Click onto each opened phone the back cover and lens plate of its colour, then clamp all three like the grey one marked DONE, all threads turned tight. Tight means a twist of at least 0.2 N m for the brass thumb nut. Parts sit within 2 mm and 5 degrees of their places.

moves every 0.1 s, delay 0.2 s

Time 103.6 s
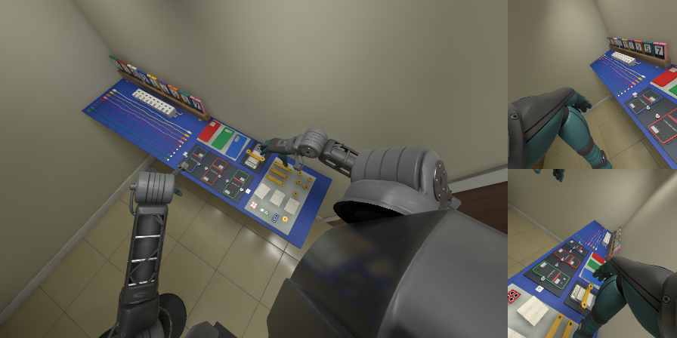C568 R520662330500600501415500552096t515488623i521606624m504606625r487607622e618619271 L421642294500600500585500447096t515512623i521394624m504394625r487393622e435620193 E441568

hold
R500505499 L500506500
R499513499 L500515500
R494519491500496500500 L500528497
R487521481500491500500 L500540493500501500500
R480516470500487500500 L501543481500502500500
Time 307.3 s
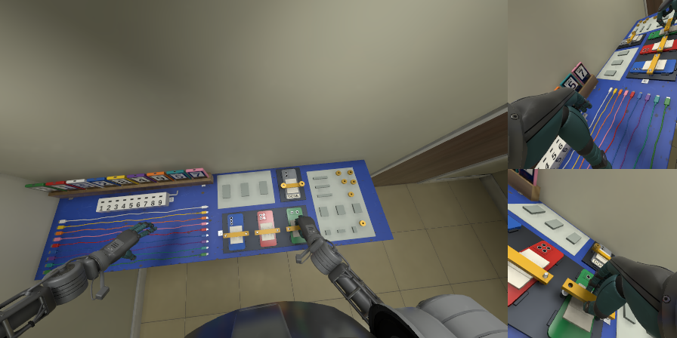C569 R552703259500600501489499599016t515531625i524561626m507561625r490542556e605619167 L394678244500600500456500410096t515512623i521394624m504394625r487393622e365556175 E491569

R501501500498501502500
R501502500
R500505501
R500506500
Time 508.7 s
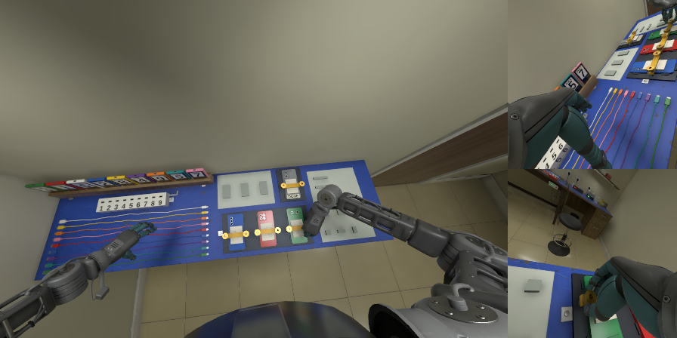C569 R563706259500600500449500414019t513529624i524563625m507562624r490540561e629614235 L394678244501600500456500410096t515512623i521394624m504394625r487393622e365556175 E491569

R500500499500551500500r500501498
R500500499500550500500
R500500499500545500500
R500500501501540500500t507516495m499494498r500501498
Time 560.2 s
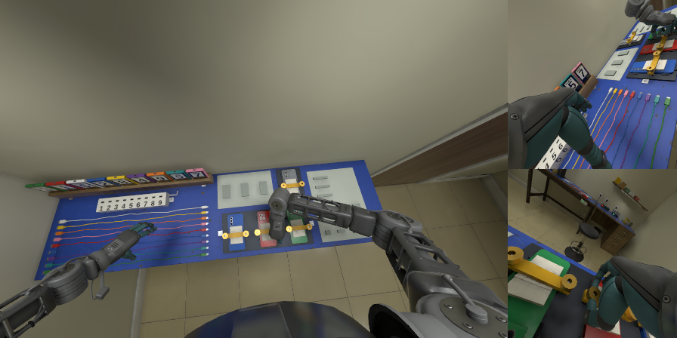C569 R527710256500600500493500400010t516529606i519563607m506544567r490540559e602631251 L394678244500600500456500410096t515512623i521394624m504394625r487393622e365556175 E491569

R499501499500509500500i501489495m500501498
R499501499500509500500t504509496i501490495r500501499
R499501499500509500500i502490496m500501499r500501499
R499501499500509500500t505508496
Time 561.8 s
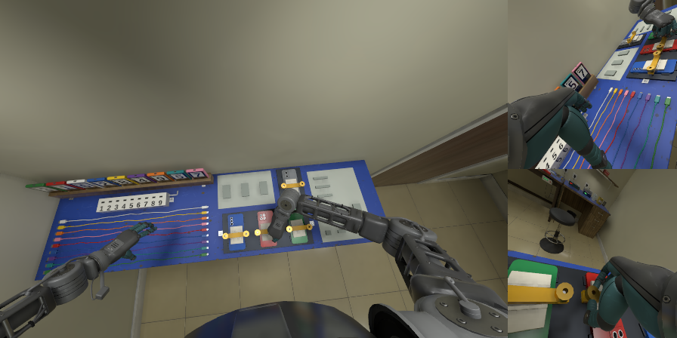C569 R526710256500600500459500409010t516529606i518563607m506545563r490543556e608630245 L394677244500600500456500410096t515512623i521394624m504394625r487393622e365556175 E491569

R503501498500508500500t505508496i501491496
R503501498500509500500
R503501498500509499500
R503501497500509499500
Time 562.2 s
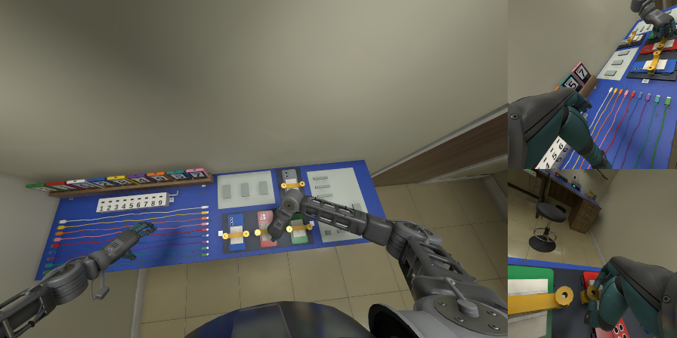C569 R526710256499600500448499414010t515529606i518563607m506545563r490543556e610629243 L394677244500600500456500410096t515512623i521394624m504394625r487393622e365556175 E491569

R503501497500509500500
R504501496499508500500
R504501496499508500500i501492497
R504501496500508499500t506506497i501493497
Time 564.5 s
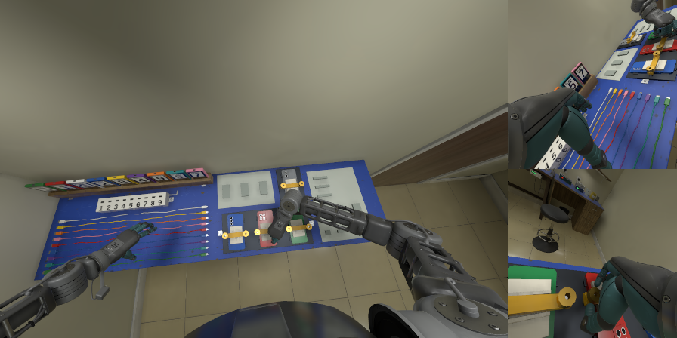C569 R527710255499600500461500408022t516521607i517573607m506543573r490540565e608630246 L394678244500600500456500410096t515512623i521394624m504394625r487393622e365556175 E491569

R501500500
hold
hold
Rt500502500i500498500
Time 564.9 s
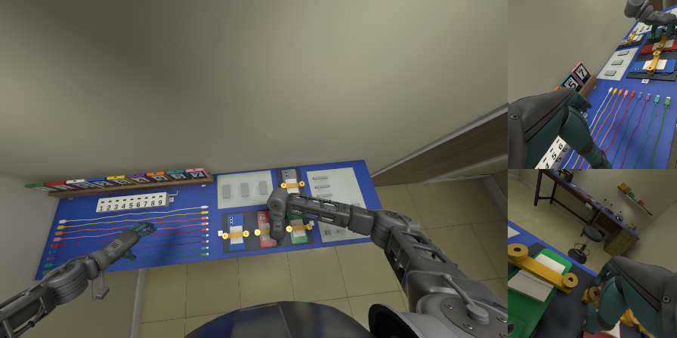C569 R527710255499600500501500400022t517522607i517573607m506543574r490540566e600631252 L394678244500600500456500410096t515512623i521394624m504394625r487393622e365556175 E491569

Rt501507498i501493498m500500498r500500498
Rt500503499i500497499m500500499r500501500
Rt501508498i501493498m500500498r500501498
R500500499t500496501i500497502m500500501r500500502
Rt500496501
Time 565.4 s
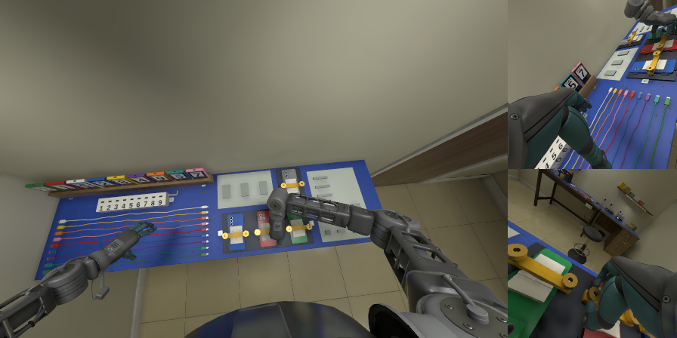C569 R527710255500600500501500400015t517526606i517568606m506543573r490540565e600631252 L394678244500600500456500410096t515512623i521394624m504394625r487393622e365556175 E491569

Rt500498500i500501501
R500500500t501511497i502491496m500500499r500500498
Rt502522492i504483490m500500497r500500497
Rt500501500i500498500m500500501r500500499
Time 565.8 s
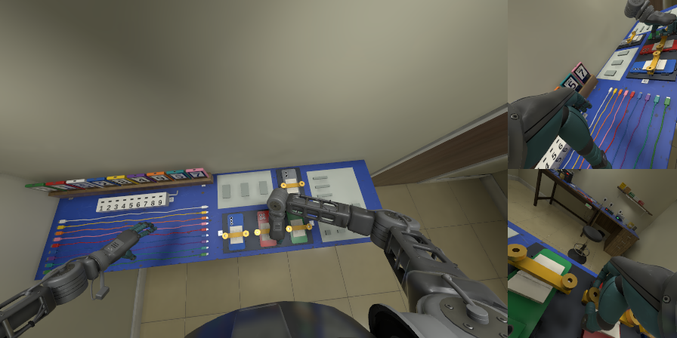C569 R527710255500600499501499400016t517523606i517565608m506543574r490540566e600631252 L394678244500600500456500410096t515512623i521394624m504394625r487393622e365556175 E491569

Rt501509497i500491496m500500499r500500499
Rt502517493i500484491m500500497r500501498
R500500500500501500500t502521491i503482489m500500497r500500497
R500500499500505500500i504481490m500500497r500500497
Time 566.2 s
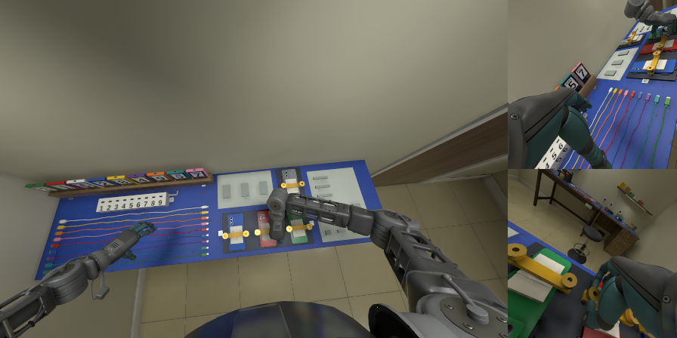C569 R527710255500600499500500400012t517526606i519563607m506543573r490540564e600631252 L394678244500600500456500410096t515512623i521394624m504394625r487393622e365556175 E491569

R500499499500508500500t502517492i504483492m500500497r500500497
R500499499500508500500t502516493i503484493
R499500499500508500500t502514494i503485493m500500497r500501497
R499500499500508500500t503512494i503487494m500500497
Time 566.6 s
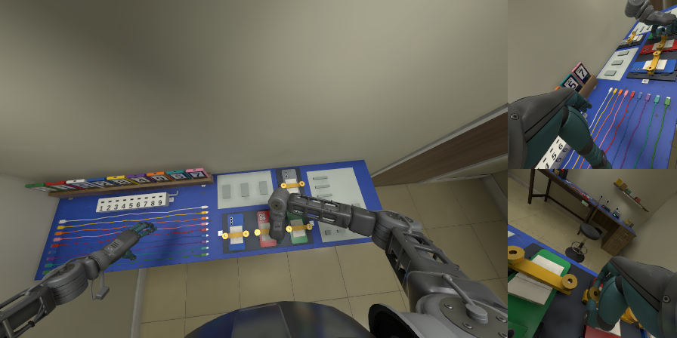C569 R527710255500600500495500400010t517529606i518563607m506543569r490541561e601631251 L394678244501600500456500410096t515512623i521394624m504394625r487393622e365556175 E491569

R499500499500509500500t503511495i502488495m500500497r500501497
R499500499500509500500t503510495i501489495
R499501499500509500500t503509495i501490495m500501498r500501498
R499501499500508500500t503509496i501490496r500501499
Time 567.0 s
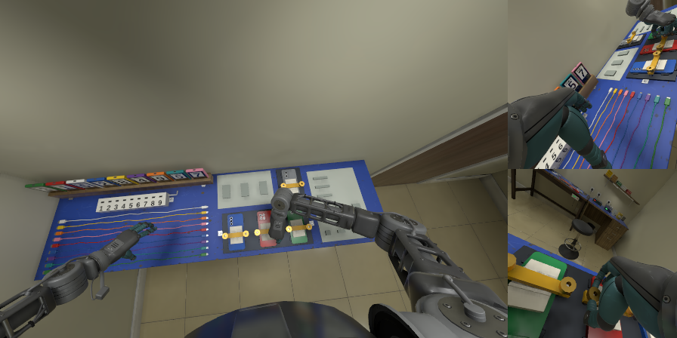C569 R527710256500600500483500401010t516528607i519563608m506544565r490542557e603631250 L394678244501600500456500410096t515512623i521394624m504394625r487393622e365556175 E491569

R499500499500509500500t504508496
R499500499500509500500i501490496m500501499
R499501499500509500500
R500501499500509500500
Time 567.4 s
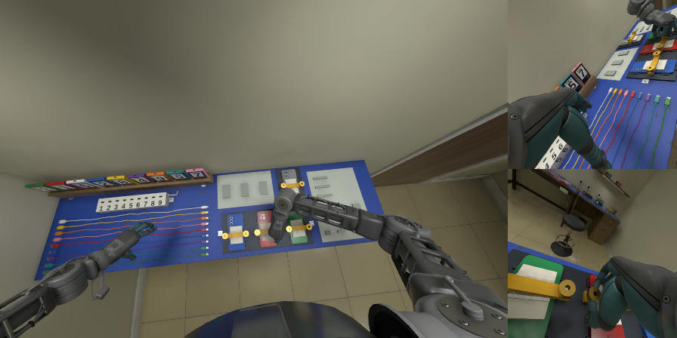C569 R527710256500600500472500404011t515528607i518564608m506544563r490543556e606630248 L394678244501600500456500410096t515512623i521394624m504394625r487393622e365556175 E491569

R502501498500507500500
hold
hold
Rt503506497i501493497
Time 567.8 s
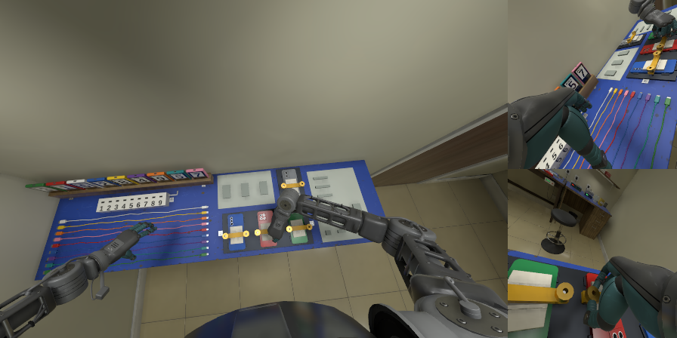C569 R526710256500600500461500408011t516528607i518563608m506545562r490543556e607630246 L394678244500600500456500410096t515512623i521394624m504394625r487393622e365556175 E491569

Rt501502499i500498499
Rt500499500i500501500
Rt500496500i500503500
Rt500494501i500504500
Rt501491500i499509499m500499505r500498504
Rt502492500i499507499m500498507r500497506
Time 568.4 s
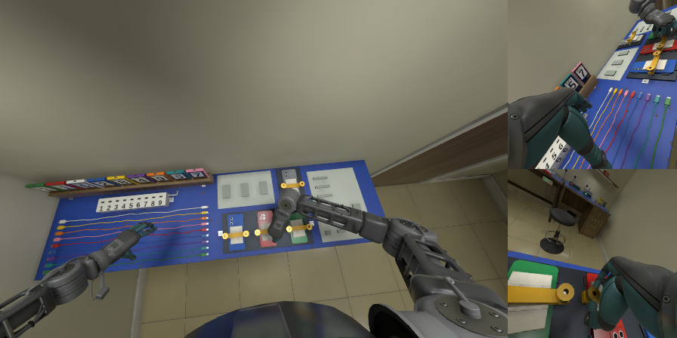C569 R526710256500600500460500408014t514527607i518565608m506545562r490543556e608630246 L394678244500600500456500410096t515512623i521394624m504394625r487393622e365556175 E491569

Rt502498499i499504500m500499508r500498508
R500499501500497500500t501502499m500500507
R500500500500478500500m500500505r500500504
R500500500500461500500
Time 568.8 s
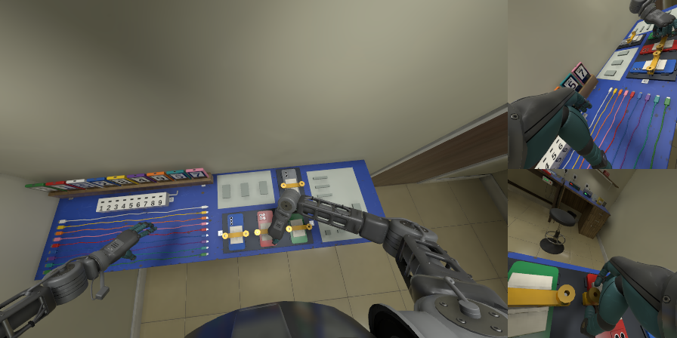C569 R527710255500600500460500408025t516518607i517573607m506543569r490540561e608630245 L394678244500600500456500410096t515512623i521394624m504394625r487393622e365556175 E491569

R499500501500469500500r500500502
R501500500500487500500
hold
hold
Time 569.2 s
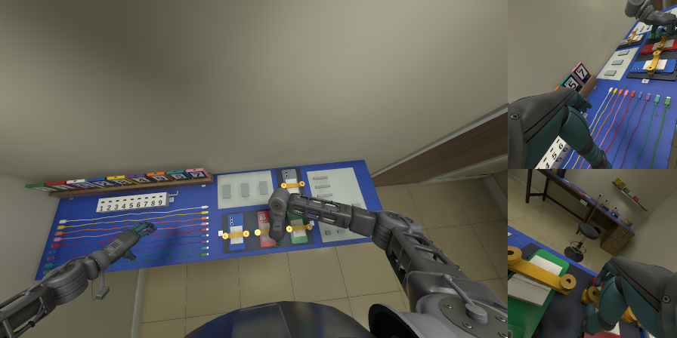C569 R526710255499600500497500400022t516521606i516573608m506543574r490540565e601631252 L394677244500600500456500410096t515512623i521394624m504394625r487393622e365556175 E491569

Rt500502500i500499499
Rt501504499i501495498r500500499
Rt501503500i501497500r500499500
Rt501505499i501495499m500500499r500500499
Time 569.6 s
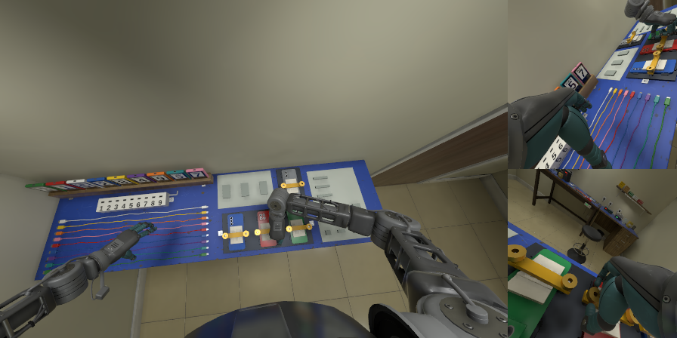C569 R527710255500600500499500400022t516521606i517573608m506543574r490540566e601631252 L394678244500600500456500410096t515512623i521394624m504394625r487393622e365556175 E491569

Rt500500501i500500501m500500501r500500501
Rt500503499i500496499m500500499r500501499
Rt500507498i501492497m500500497r500500497
Rt501515494i502485493
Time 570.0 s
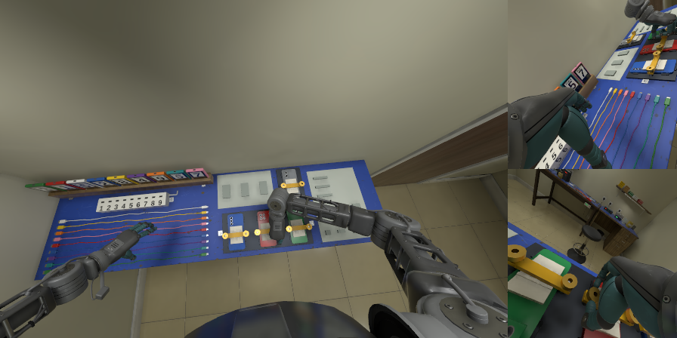C569 R527710255500600500499500400016t517525606i518568607m506543573r490540566e601631252 L394678244500600500456500410096t515512623i521394624m504394625r487393622e365556175 E491569

Rt503521491i504482490m500500497r500500497
Rt503521491m500500497r500500497
R500499500500501500500t503524489i504480489m500500497
R500499499500504500500i504479489m500500497r500500497
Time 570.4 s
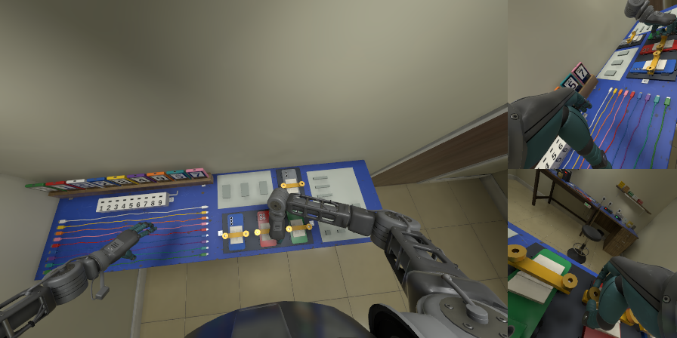C569 R527710255500600500499500400011t517528605i518564606m506543570r490540563e600631252 L394678244500600500456500410096t515512623i521394624m504394625r487393622e365556175 E491569

R500500499500507500500t502522489m500500497r500501497
R500500499500508500500t502520490i503481489m500500497
R500501499501508500500t502519491i502482490m500500497r500501498
R500501499501508500500t503517491i502483491m500501498r500501498
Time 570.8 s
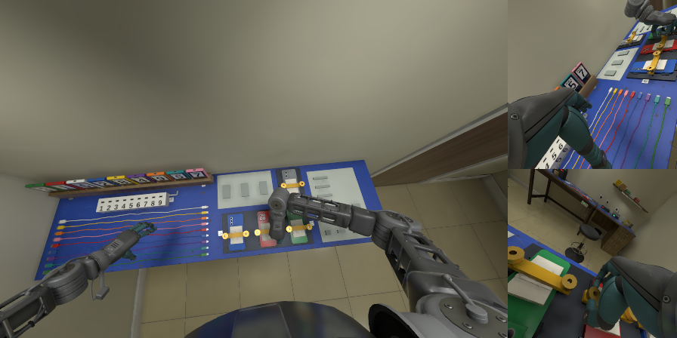C569 R527710256500600499494499400010t517529606i519565607m506544567r490541559e601631251 L394678244500600500456500410096t515512623i521394624m504394625r487393622e365556175 E491569

R501501499501509500500t503516492i500484492m500501498
R502501499500509499500t502515492i497486492r500501499
R501501499500508500500t503515493i498486493m500501499r500501499
R499501499501508500500t505514493i500487493
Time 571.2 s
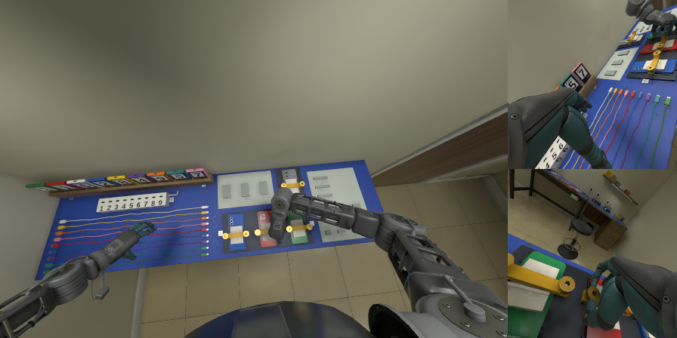C569 R527710256499600499483499402011t516529606i522564607m506544564r490542556e604631249 L394678244500600500456500410096t515512623i521394624m504394625r487393622e365556175 E491569

R498501499501509500500t506513494
R498501499501509500500
R498500500500509500500i502487494
R498500500500509500500
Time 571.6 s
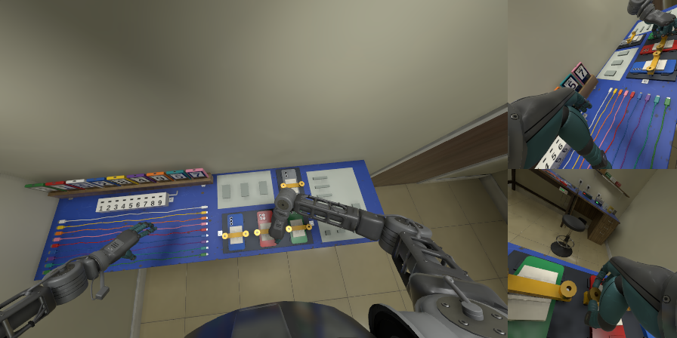C569 R527710256500600499472499404011t514529606i518565607m506545563r490543556e606630248 L394678244501600500456501410096t515512623i521394624m504394625r487393622e365556175 E491569

R498501500501509501500
R498501500501507501500
hold
hold
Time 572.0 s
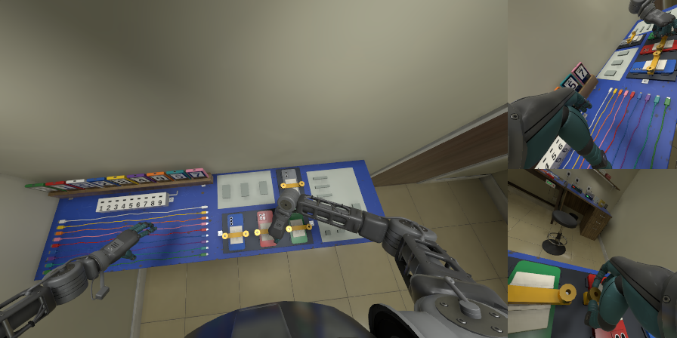C569 R527710256500600499461499408012t514529606i519565607m506545563r490543556e608630246 L394678244501600500456500410096t515512623i521394624m504394625r487393622e365556175 E491569

hold
Rt502510496i501490495
Rt500503499i500496499
Rt499499500i500501500
Rt499496501i500503500
Rt499494500i500505500
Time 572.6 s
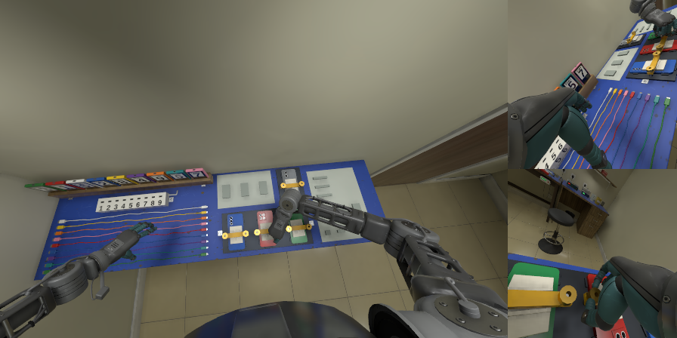C569 R527710255499600499459499409012t519528606i519564607m506545563r490543556e608630245 L394678244501600500456500410096t515512623i521394624m504394625r487393622e365556175 E491569

Rt498493500i498508500m500499505r500498504
Ri498506500m500498507r500499505
Rt499498500i498503500m500499508r500500507
R500498500m500500506r500499506
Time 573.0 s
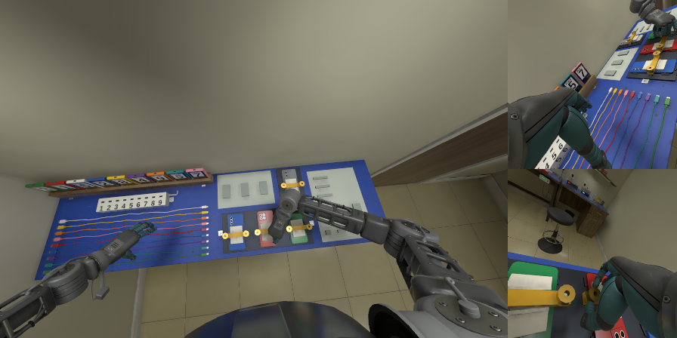C569 R527710256499600500458499409020t518523607i519569607m506545563r490542556e608630245 L394678244500600500456500410096t515512623i521394624m504394625r487393622e365556175 E491569

R500492500t500501500m500500505r500499505
R501487500500499500500
R503488501500496500500
R506492501500492500500
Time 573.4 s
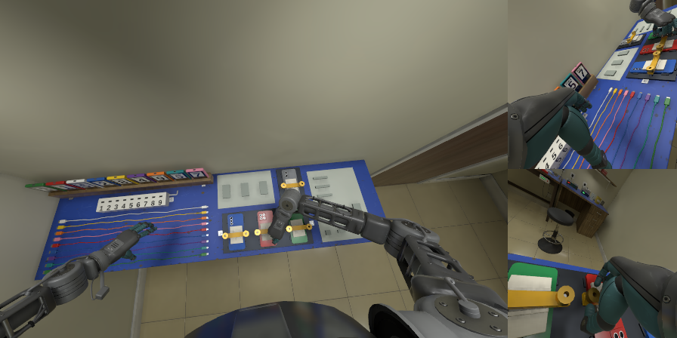C569 R527709255499600500458499409023t517521607i517573607m506544572r490541564e609629245 L394678244500600500456500410096t515512623i521394624m504394625r487393622e365556175 E491569

R509497500500487500500
R511499500500484500500
R512499501500482500500r500499501
R513499501500482500500
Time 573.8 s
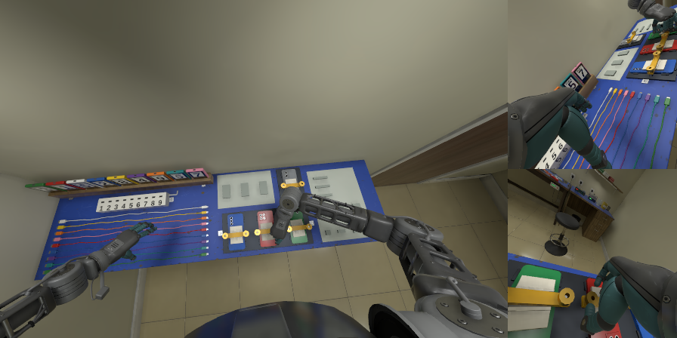C569 R529705256499600500469499405022t517521607i517573607m506543574r490541565e610628247 L394678244500600500456500410096t515512623i521394624m504394625r487393622e365556175 E491569

R513500501500482500500
R513500501500482500500
R512499501500483500500
R512500501500484500500
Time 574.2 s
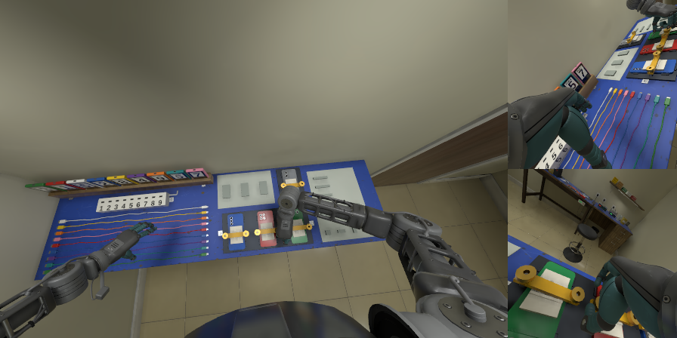C569 R535705256499600500494500400022t517521607i517573607m506543574r490540566e609627250 L394678244500600500456500410096t515512623i521394624m504394625r487393622e365556175 E491569

R510504501500487499500
R507508500500491499500
R503512500500495500500
R501513499
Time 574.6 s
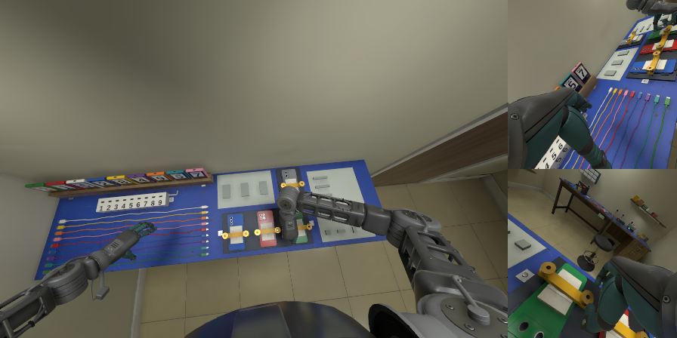C569 R539705256500600499517500402022t517521607i517573607m506543574r490540566e608626252 L394678244501600500456500410096t515512623i521394624m504394625r487393622e365556175 E491569

R500509499
hold
hold
hold
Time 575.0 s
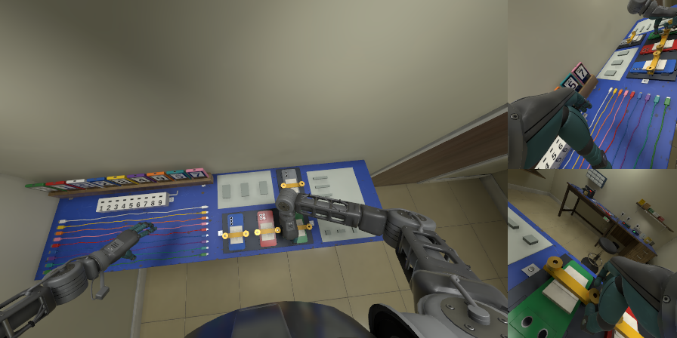C569 R540710256500600499522499402022t517521607i517573607m506543574r490540566e607627252 L394678244500600500456500410096t515512623i521394624m504394625r487393622e365556175 E491569

R499501501t500502500i500498500
R499501502t501507498i501493498m500500498r500501498
Rt501510500i501490501m500500501r500501500
Rt501507498i501493498m500500499r500500499
Rt501514495i502488495m500500497r500500497
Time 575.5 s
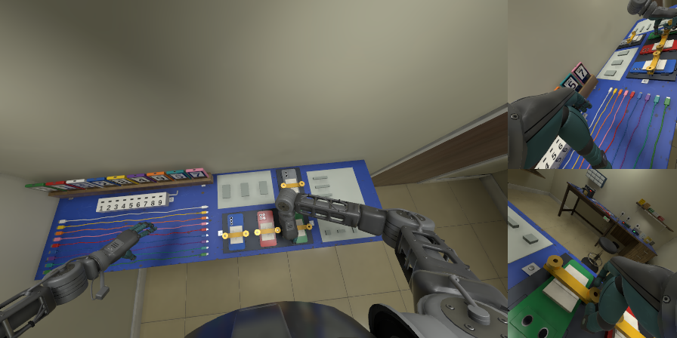C569 R540710256500600499522500402019t517523606i517570607m506543574r490540566e606627252 L394678244500600500456500410096t515512623i521394624m504394625r487393622e365556175 E491569

Rt502521489i504482488r500500497
Rm500500497r500500497
Rt503523489i504480489m500500497r500500497
R500500498500503500500m500500497
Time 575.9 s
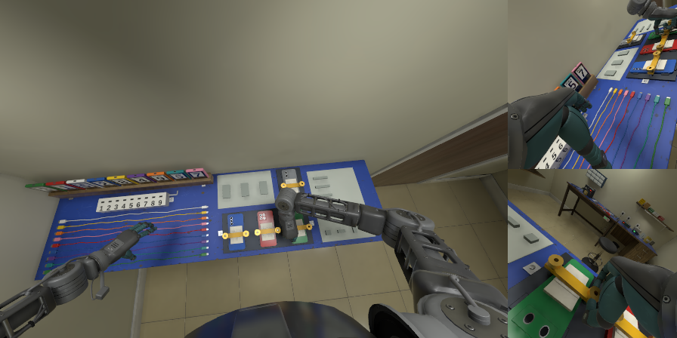C569 R540710257500600500521500402010t517530605i518564606m506544571r490541563e606627252 L394678244500600500456500410096t515512623i521394624m504394625r487393622e365556175 E491569

R500500498500507500500t503520490i504481490m500500497r500500497
R501500498500508500500t502519491i503482491m500500497r500501497
R500500498500508500500t502517492i503483492m500500497
R500500499500509500500i502485493m500500497r500501498
